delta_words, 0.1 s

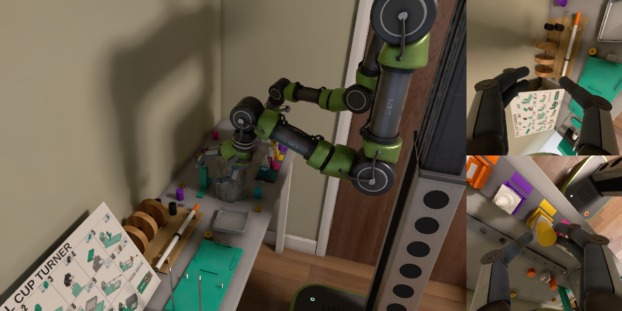R 190 849 1511, 11 98 -15, 47 -19 -87, 34, tips 0 -26 145, 12 25 146, -12 25 146. L -61 663 966, -68 71 21, 67 71 -21, 47, tips 0 33 145, 12 -31 147, -12 -31 147. Base. Camera 1751, 1 53 85, 100 -2 0

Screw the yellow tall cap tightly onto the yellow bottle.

R down 1 tipaway 0 close 4t500503500i500497500m500496500 L right 0 tipaway 0 open 1t500500500i500499500m500499500
